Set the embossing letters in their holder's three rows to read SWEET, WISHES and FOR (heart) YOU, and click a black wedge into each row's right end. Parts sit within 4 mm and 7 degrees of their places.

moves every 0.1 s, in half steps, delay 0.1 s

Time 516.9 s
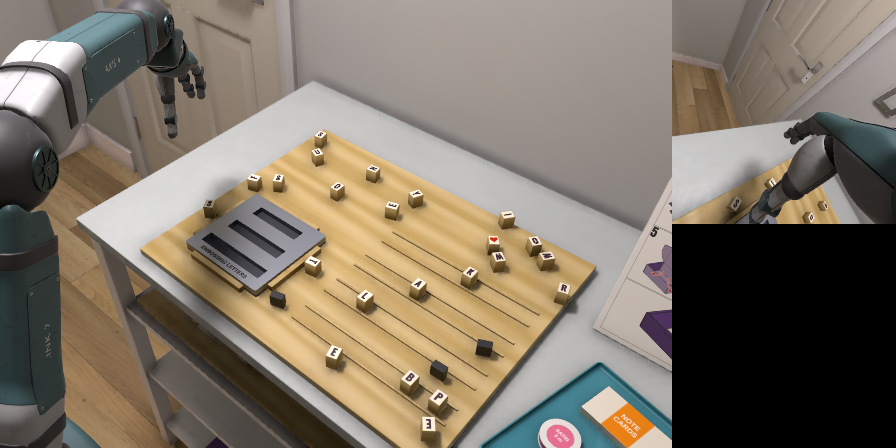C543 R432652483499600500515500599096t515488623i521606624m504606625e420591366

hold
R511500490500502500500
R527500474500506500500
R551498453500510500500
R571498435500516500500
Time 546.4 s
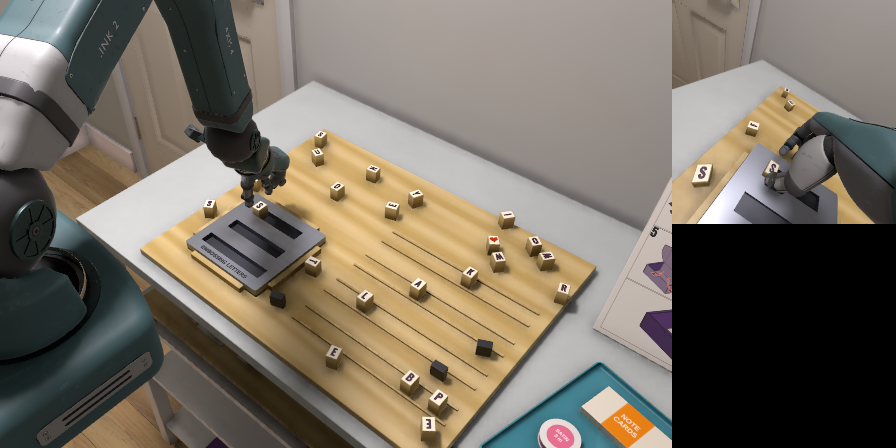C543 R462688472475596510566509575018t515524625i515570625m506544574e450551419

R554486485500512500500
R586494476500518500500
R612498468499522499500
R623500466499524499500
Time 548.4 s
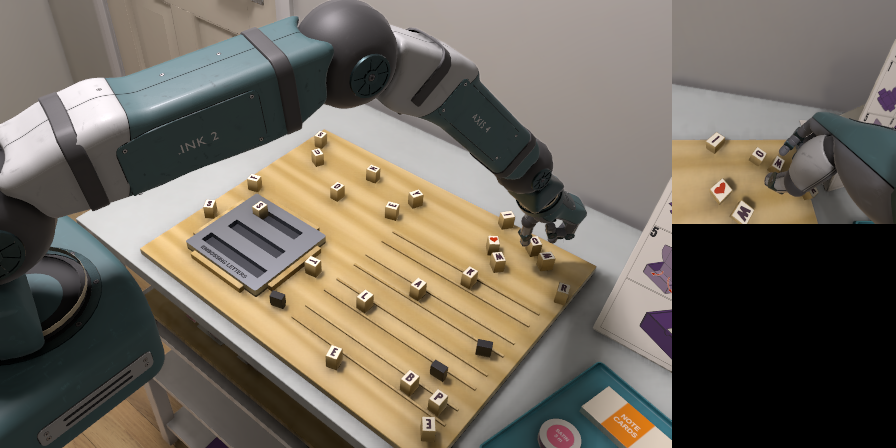C543 R579688441487597520598510518018t515524625i515570625m506544574e498579389

R510512496
R503514497
R499518499
R500512500
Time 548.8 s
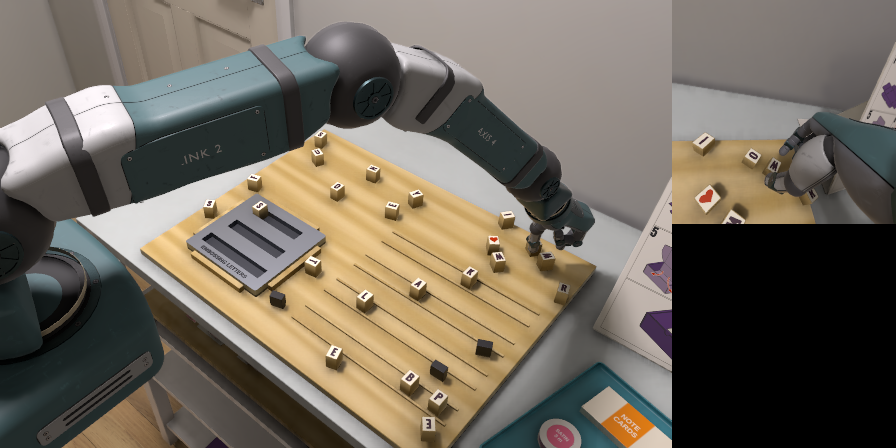C543 R580691440487597520598509518018t515524625i515570625m506544574e499583388

hold
hold
hold
hold
R504506499
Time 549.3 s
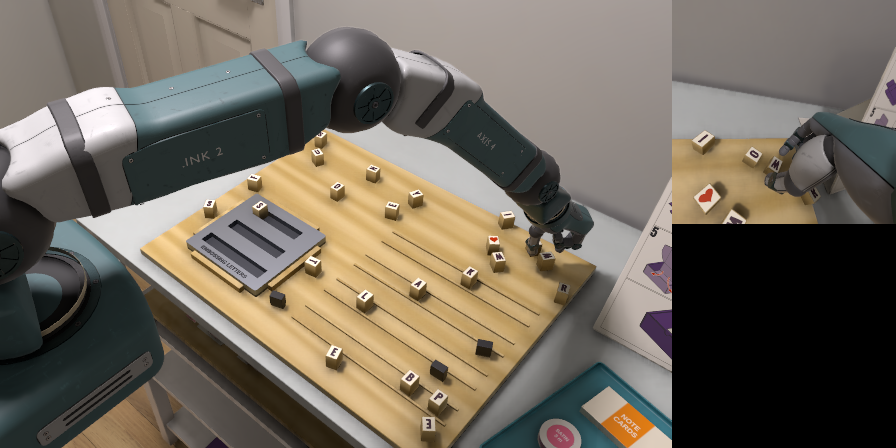C543 R580692440487597520598509518018t515524625i515570625m506544574e499584388

R508512500501502499500
R506518500
R503520500
R500518500
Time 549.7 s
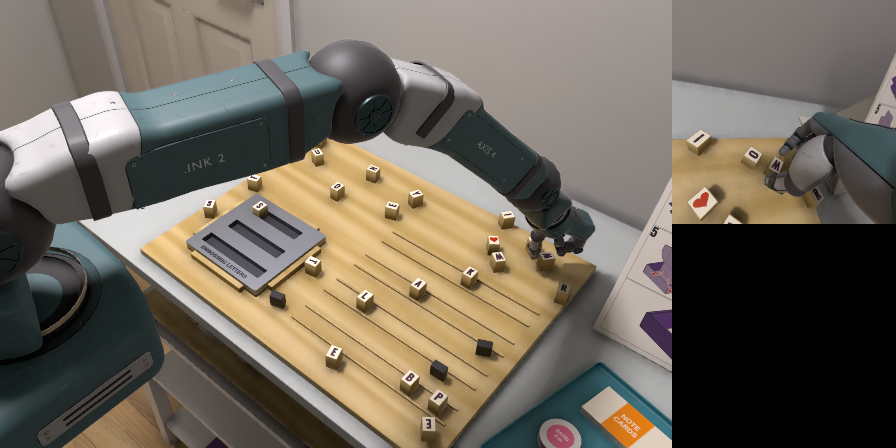C543 R582695440488597521598509517018t515524625i515570625m506544574e499588388

R500512500
hold
hold
hold
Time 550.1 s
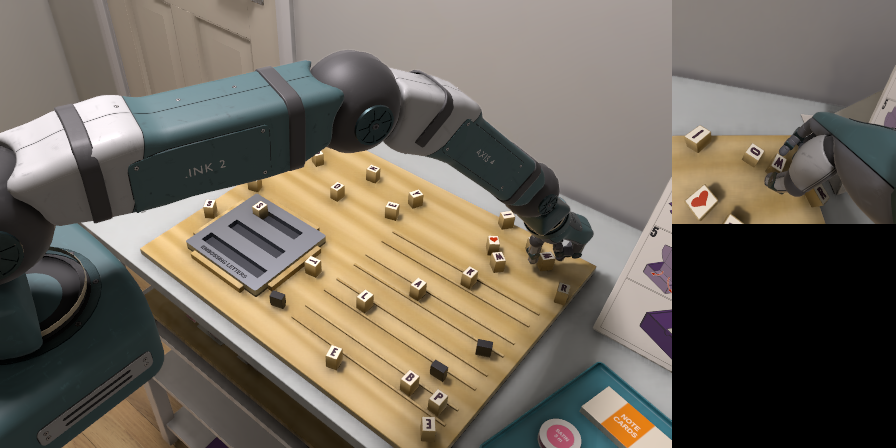C543 R582697440488597521598508517018t515524625i515570625m506544574e499589388

Rt500506500i500497501
hold
Rt500506499i500496500
Rt500505500i500494500
Rt500505500i500494500
